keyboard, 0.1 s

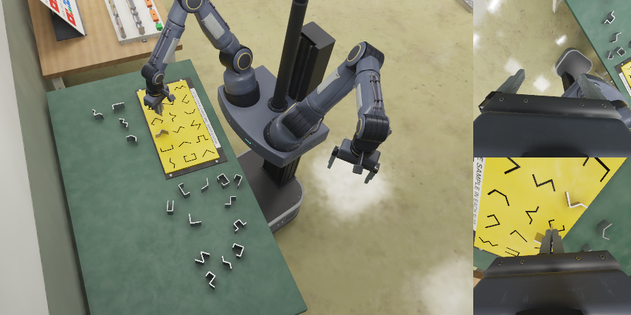R -252 1369 1112, 0 100 0, -53 0 -85, 2. L 413 1070 653, 0 100 0, -91 0 42, 110. Base. Camera 1457, 5 84 54, 100 -6 0

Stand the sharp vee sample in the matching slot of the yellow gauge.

R> a7 w12 q5 x2
